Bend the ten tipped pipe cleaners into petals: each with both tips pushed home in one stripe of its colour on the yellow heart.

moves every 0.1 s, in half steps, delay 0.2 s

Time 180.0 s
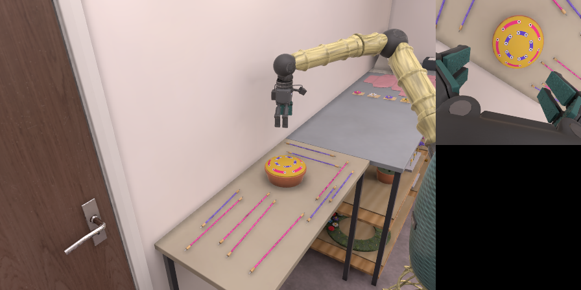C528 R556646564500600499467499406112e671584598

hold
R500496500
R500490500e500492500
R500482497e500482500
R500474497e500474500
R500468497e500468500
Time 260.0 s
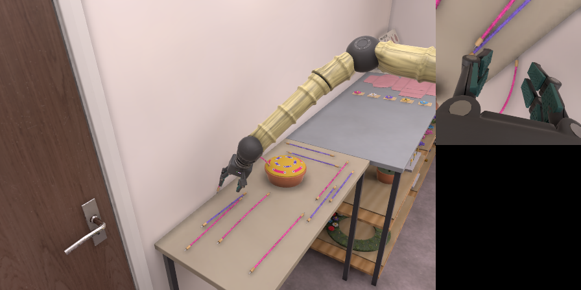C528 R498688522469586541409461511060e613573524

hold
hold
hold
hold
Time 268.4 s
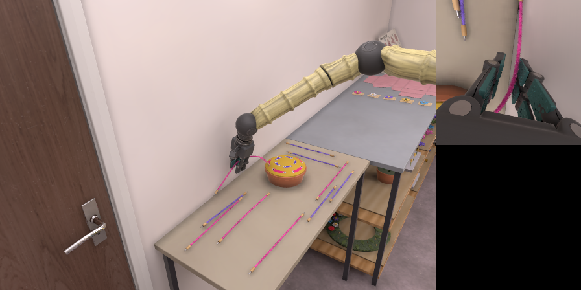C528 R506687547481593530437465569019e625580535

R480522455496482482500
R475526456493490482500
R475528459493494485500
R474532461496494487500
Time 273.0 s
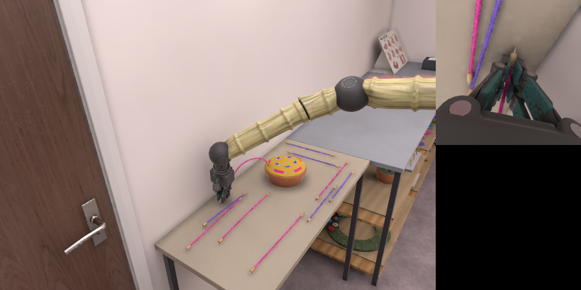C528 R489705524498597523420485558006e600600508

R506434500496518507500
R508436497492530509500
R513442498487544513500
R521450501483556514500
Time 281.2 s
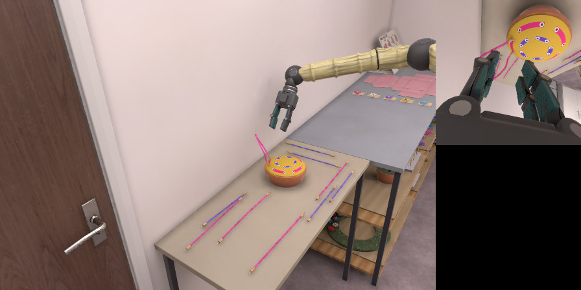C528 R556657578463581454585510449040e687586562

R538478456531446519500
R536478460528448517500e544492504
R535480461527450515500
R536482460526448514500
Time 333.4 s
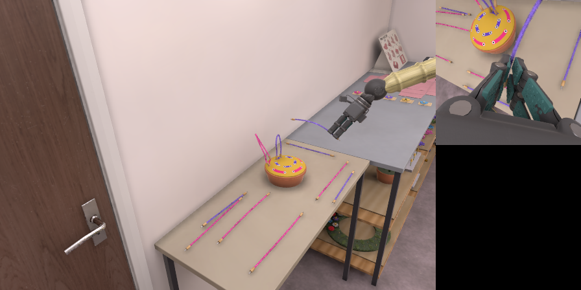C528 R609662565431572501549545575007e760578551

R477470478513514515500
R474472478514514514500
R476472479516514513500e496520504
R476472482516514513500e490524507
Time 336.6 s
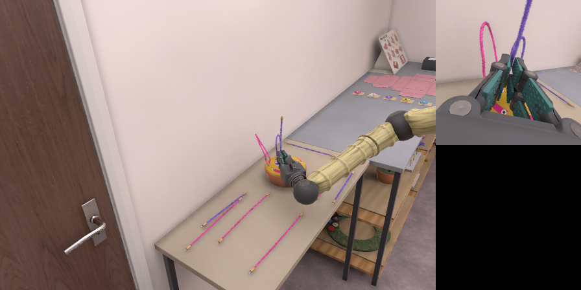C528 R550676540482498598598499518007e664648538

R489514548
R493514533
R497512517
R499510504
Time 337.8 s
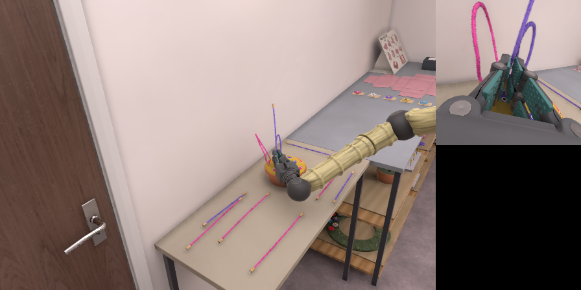C528 R548682553483497598599500517007e664648538

R500516500496500499500
R500524500494500497500
R500530500494500497500
R500530500
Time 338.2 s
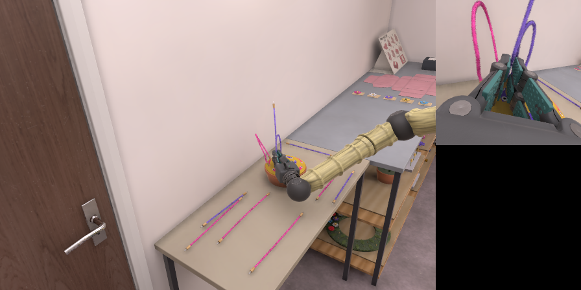C528 R548683553483498599599500517007e664648538

R500528500493500499500
hold
hold
R500514500
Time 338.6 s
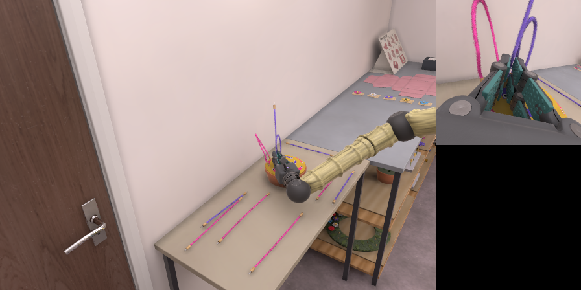C528 R548684553484498599599500516007e664649538

R500502500494498497519
R500498500
R500496500
R501496499497500500500
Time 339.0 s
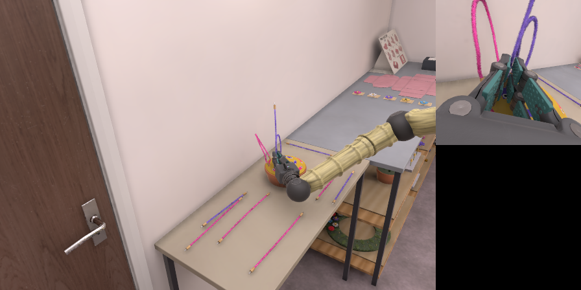C528 R548684553483500599599499517019e664648538

R501500496
R503500483
R507496465500500500510e500510494
R511486449501498501500e503510494
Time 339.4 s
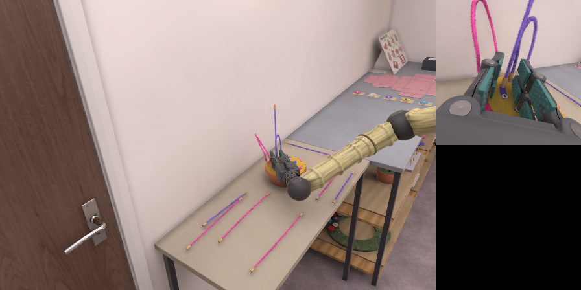C528 R549684551483501598598500517026e665648538

R514474443503494503529
R515456450504492504500
R517442460506490506500
R518426476506488506500
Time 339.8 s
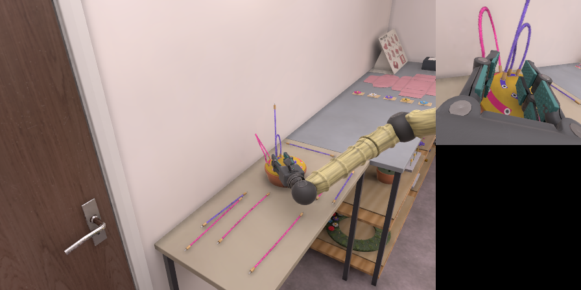C528 R551678540479499598598501521059e666648539

R517416488506488506500
R514410503507486507500
R512414517507484507500e541456535
R507422535507484507500
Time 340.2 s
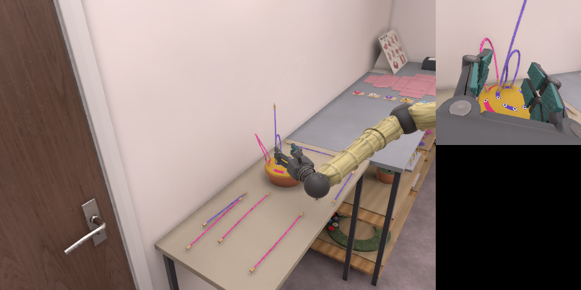C528 R554663536470495595595504530060e672639545

R505430547507484507500
R501444551506484506500
R499458547504486507500
R499472535503492506500
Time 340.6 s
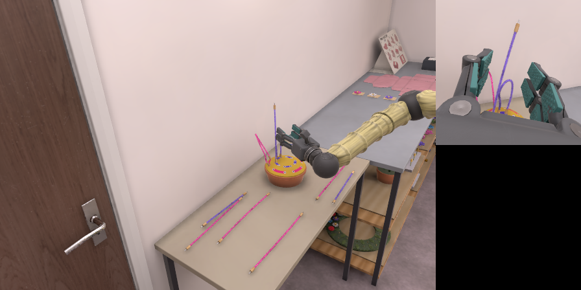C528 R556646545459489591591507542060e682629553

R499484521501496501500
R499492510
hold
hold
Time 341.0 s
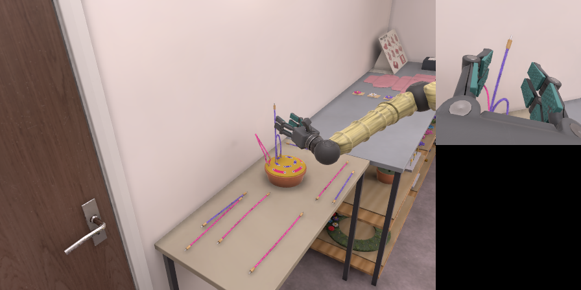C528 R556641552454487588588509547060e687626555

hold
hold
hold
R501500499
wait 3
R489498514507486510488
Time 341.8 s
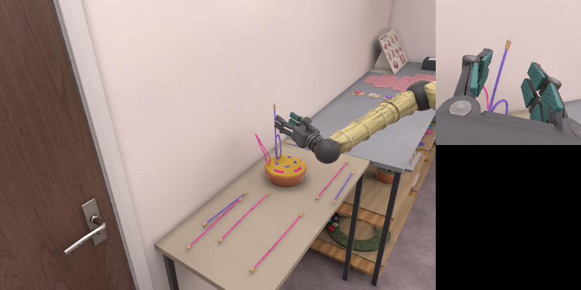C528 R556641552454487588588509547060e687626555

R478496529516472521480
R474496541519466527500
R472496543520464528500
R478498531517468522500
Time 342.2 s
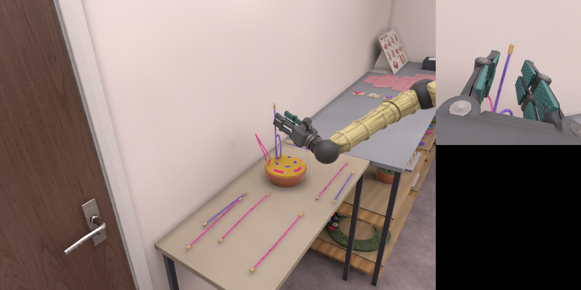C528 R552640557444472578578515561040e692624556

R485500519511478514500
R494498509
R499498501501496501500
Re504506499
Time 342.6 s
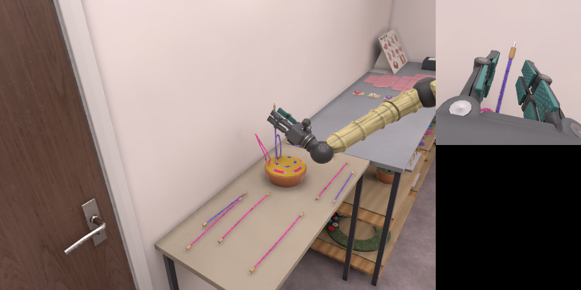C528 R549640563436459565565517574040e694623556

hold
hold
hold
hold
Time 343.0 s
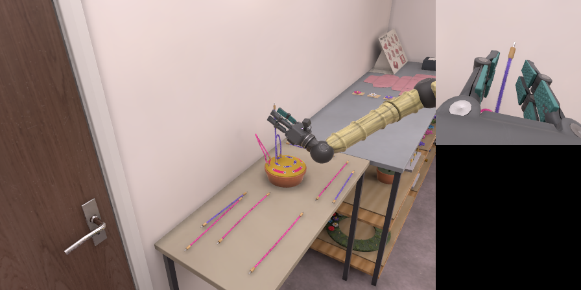C528 R549640563436458564564517575040e695624556

hold
R499498499
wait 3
R494494503497500500492
R489488509496500499484
R487486507494498497500
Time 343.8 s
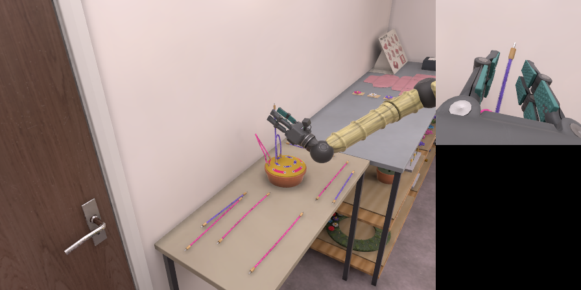C528 R548639563436459565564518575039e694624556

R492490506
R496494504497500500500
hold
hold
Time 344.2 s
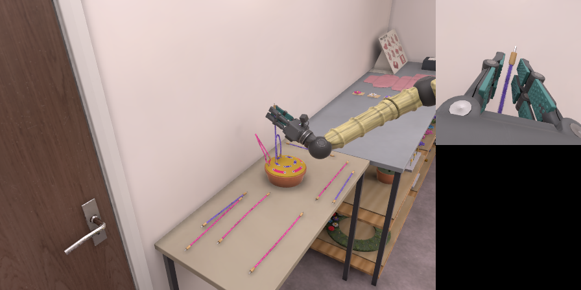C528 R546637565435462566564520575024e694622557

R500500497501500499476
hold
R500498500500500500500
hold
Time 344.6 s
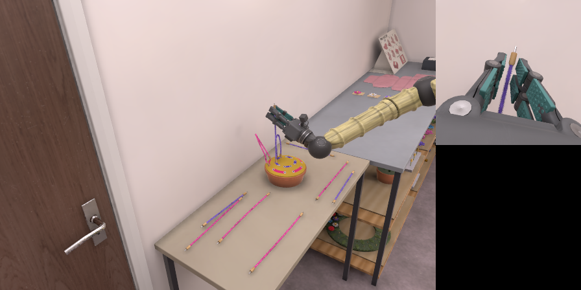C528 R546637565435462565564519575007e694622557

hold
R500500497
hold
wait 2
R503506497508502486500
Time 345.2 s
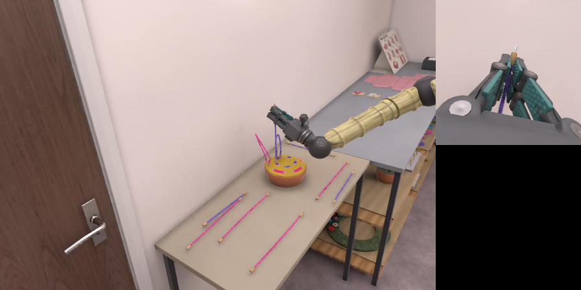C528 R546637565435462566564519575006e694622557

R508514497519504469500
R513520496529506459500
R514524494536506449500
R516524496540504444500e533460512
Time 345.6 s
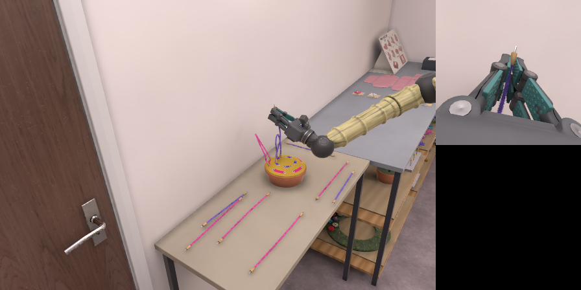C528 R548640564430467563568496574006e697618558

R515522493542502443500e534460511
R517520494543502444500
R514518494546500447500
R511518494549496447500
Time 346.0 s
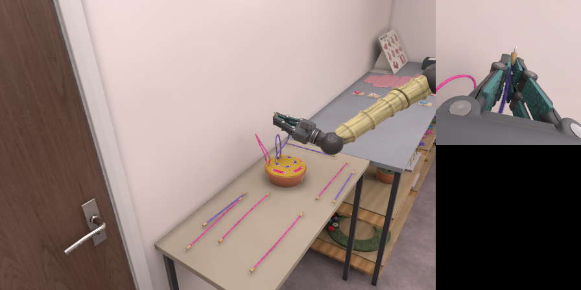C528 R552645563420481557557446562006e703609561

R511518494549494447500
R508520494549492450500
R506522491550488451500
R501524490552486453500e507456504
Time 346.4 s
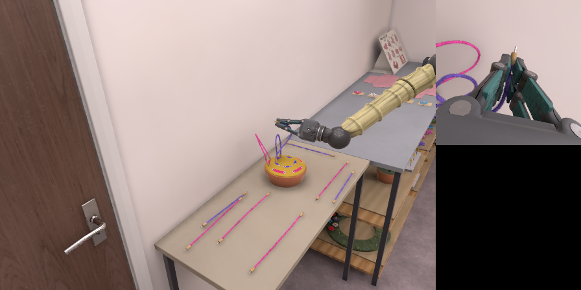C528 R554650562413495548526410536006e707598562

R501524490553484454500e503460503
R501524490555482456500
R501524490553480457500
R500522489553476460500
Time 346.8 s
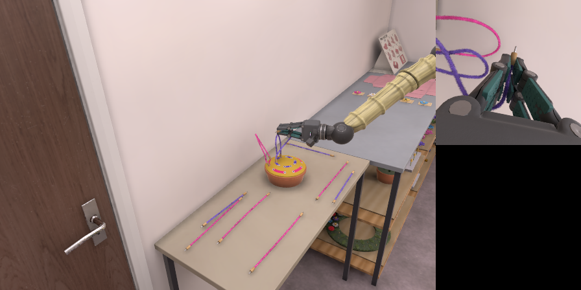C528 R555655560408509538489401498006e707588563

R501520487555474461500
R503518489555472464500
R506518489555470464500
R507516487555468467500
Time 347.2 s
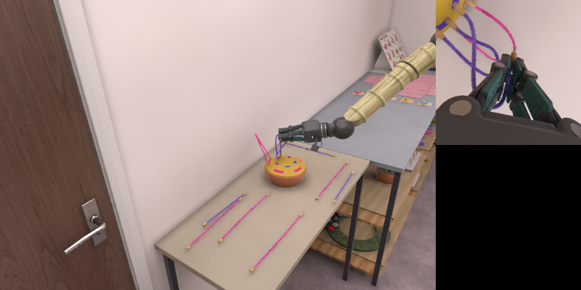C528 R555660557406524526466418454006e704575563

R507512487555466470500
R510510487553462471500
R511508486552460473500
R510508484551460477500
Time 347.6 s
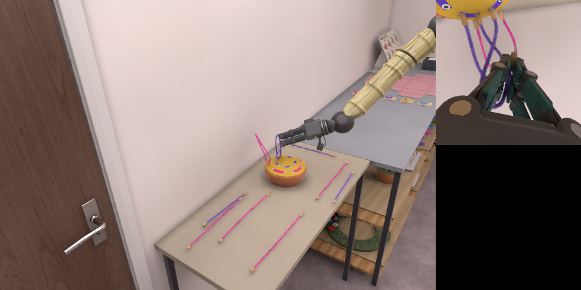C528 R558663555409539512471458414006e698561561

R504512484548462480500
R490522485539466483500
R473532488530472487500
R463544492518482493500e445518496
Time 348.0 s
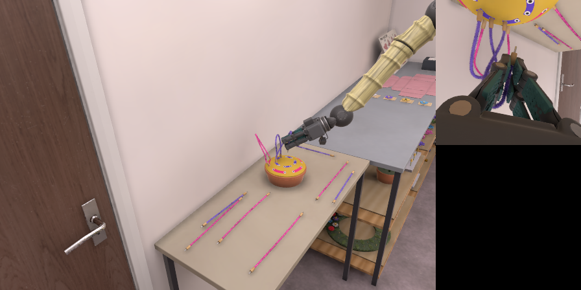C528 R558666552413549503491490401006e690550558

R459546496510492496500e446530498
R467534496504498499500e458526498
R479522496e472516497
Re487508499
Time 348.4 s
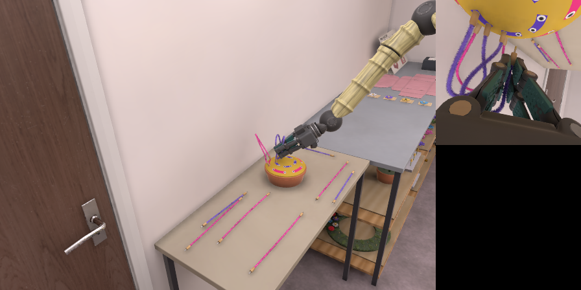C528 R550676551415553500500500400006e679555557

R499502499
hold
hold
hold
R499504499
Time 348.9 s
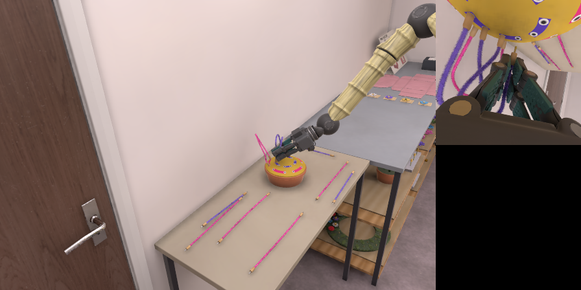C528 R549677551415552500500500400006e677557557

R500508500
R501508501
R501506501
R501506499
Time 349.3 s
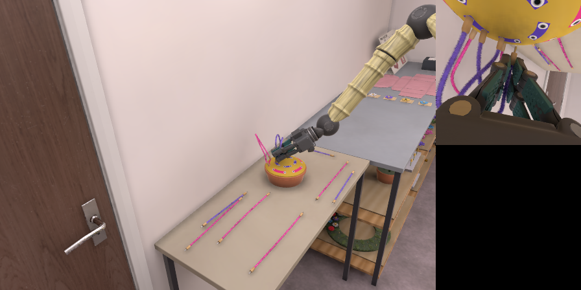C528 R549678551415552500500500400006e677558557

R500504497
R499506499
R499510499
R501512499
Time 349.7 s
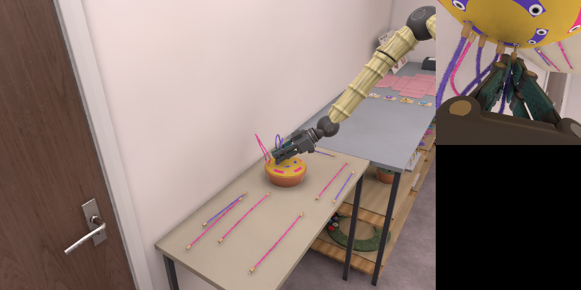C528 R549680551415552500499500400006e677559557

R499514499
R500512500
hold
hold
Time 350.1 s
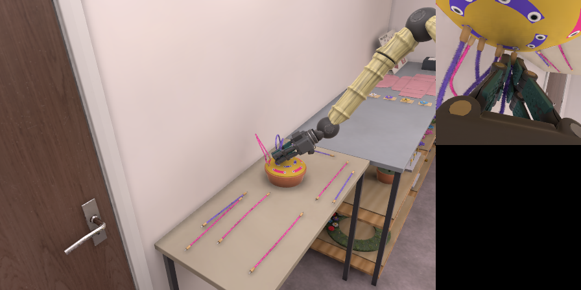C528 R549681551415552500500500400006e676560558

R500518500
R499526499
R499530499
R500534500
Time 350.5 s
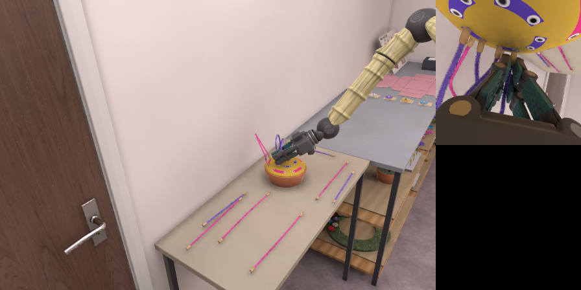C528 R549681551414552500500500400006e676561558

R500534500499500496500
hold
hold
R500512500
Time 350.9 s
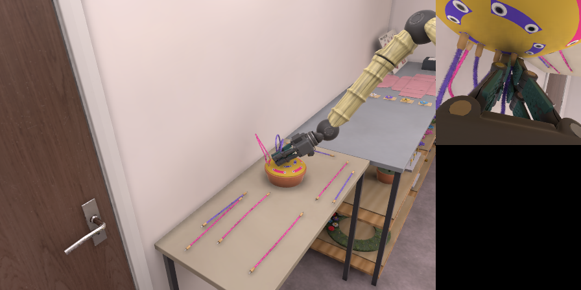C528 R549683551414552500500500400006e675562558

R500500500500500497519
R501498499
hold
hold
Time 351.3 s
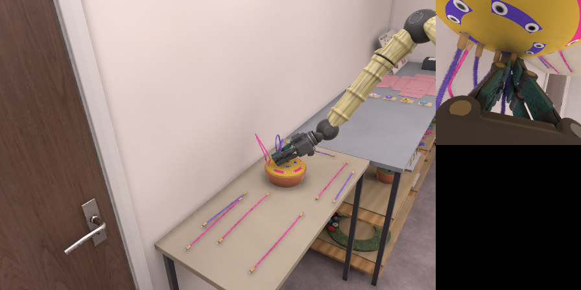C528 R549683550415553500500500400025e675561558

R501498501
R518494501
R538488501
R561482501
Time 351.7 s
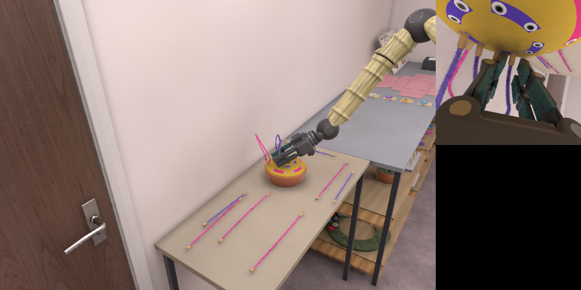C528 R550682551415553500500500400024e677560558

R572482501
R561484501
R540492500
R518496498
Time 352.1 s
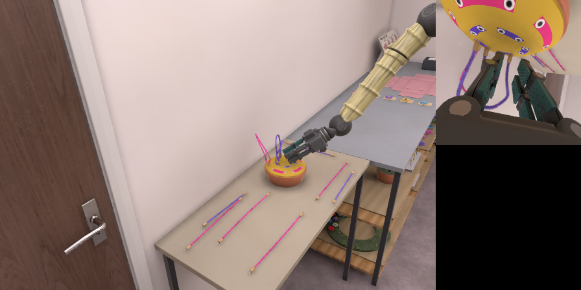C528 R564679551415553501499500400026e689556559

hold
hold
hold
R514480500
R531458500499500499504
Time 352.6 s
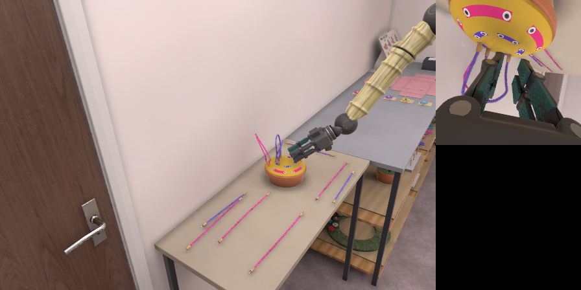C528 R567678551415553500499500400026e692555559

R538440501493504499500
R537436505486508495512
R530446510477516492500
R521458515466524489500
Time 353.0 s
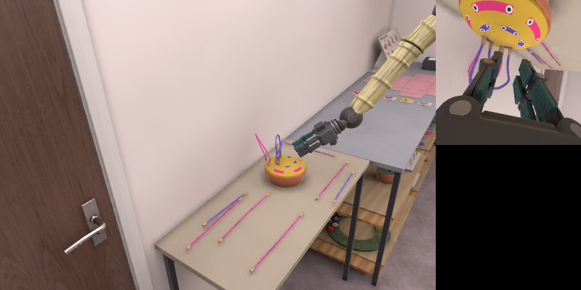C528 R573668551416554500497496400033e705548558

R519472518456532485500
R520478522450538482500
R519480524449542481500
R519482524450544482500
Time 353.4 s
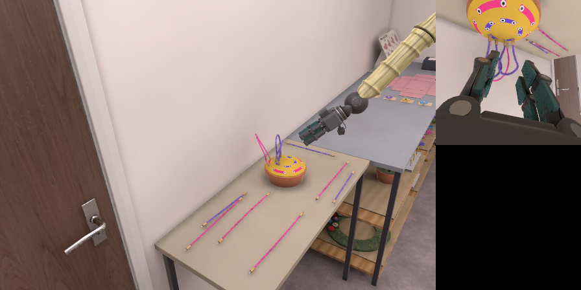C528 R579660555421561501476469408040e711540556

R519482524450546482500
R520482522452548481500
R521482524455550481500
R519482524457552481500
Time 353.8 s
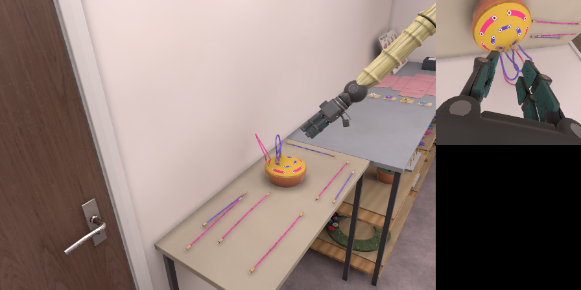C528 R583656560430571500443444440040e708529551

R517482522462550482500
R519482521463550483500
R520484522464552482500
R520482525464554482500
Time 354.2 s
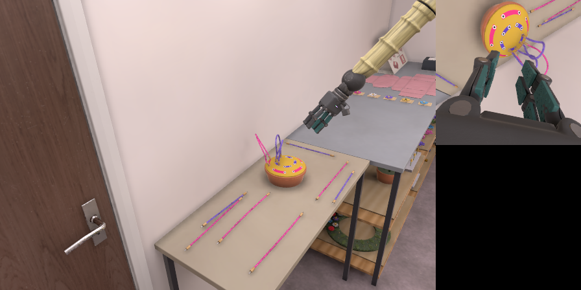C528 R589652566441581501420441493040e699515543

R520482522466558481500
R520482522467560482500
R521490524470560482500
R524500527471560481500
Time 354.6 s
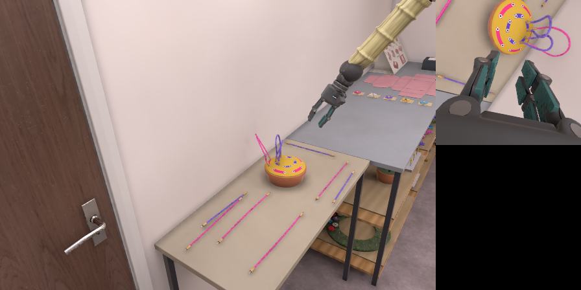C528 R593647572452588502421456544040e685502533

R527514532476558482500
R529528534477558483500
R533542538479560485500
R536552541480562483500
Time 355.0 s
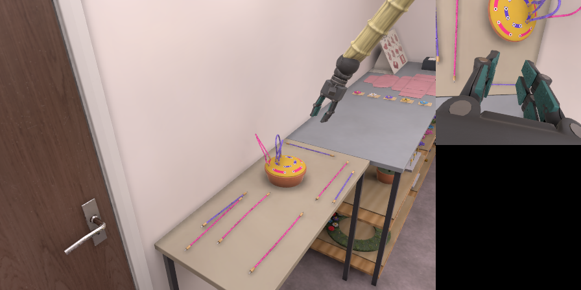C528 R600650578465594502447478582040e666499524

R537554542481564482500e408542485
R537554542484566482500e409548487
R539554541488566483500e408556485
R537556539490566482500e408566485
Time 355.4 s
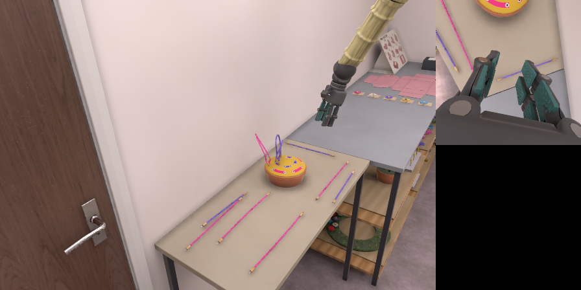C528 R607660587476597501485495599040e647508521

R532558536493566482500
R526562531494564483500
R517568520497554486500
R510572510498542490500
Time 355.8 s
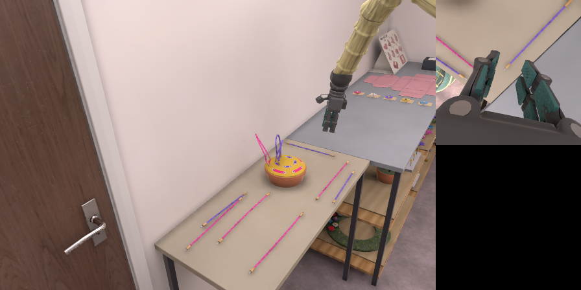C528 R614673595489599502535502594040e627524519

R504574504499528493500
R500570503501514496500
R500552500501506499500
R501532499
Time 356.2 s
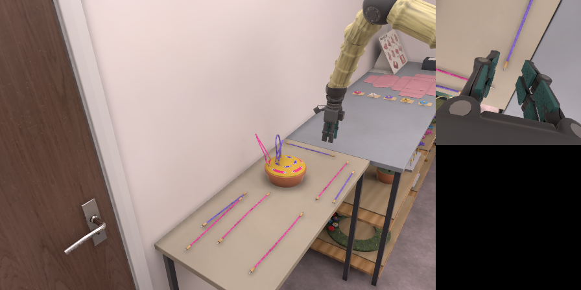C528 R616691598497600502561500580040e619540520

R499512499
R499502499
R499498499
hold
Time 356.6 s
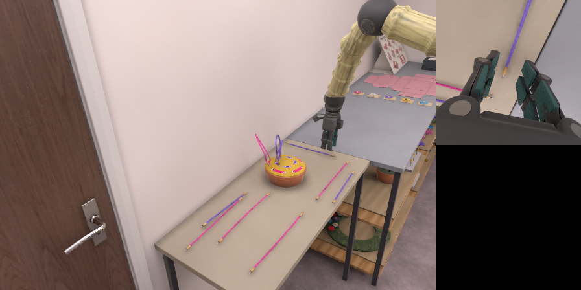C528 R616695598497600502561500579040e618544521

R500502500500500500490
R500516500
R501530499501502499480
R501538499
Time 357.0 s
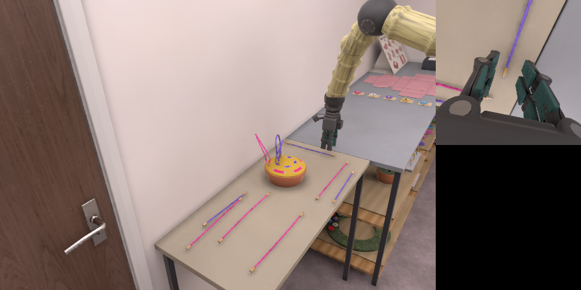C528 R616696598497600502561500579040e618545522

R499540499501502501500
R500534497
R500522500500502500500
R500514500
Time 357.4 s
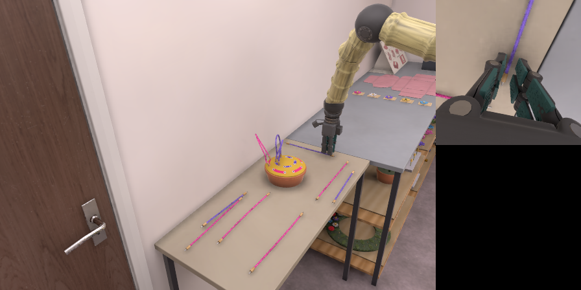C528 R616705598497600502562500578020e618551524

R500510500
hold
R500510500501500501490
R500510500501500501490
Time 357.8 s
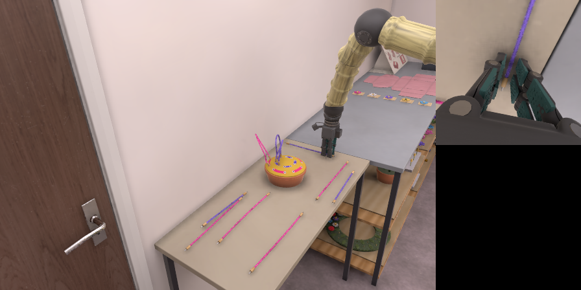C528 R616706598498600502563500578020e618553524

R500510500501500501490
R503508500501500501491
hold
hold
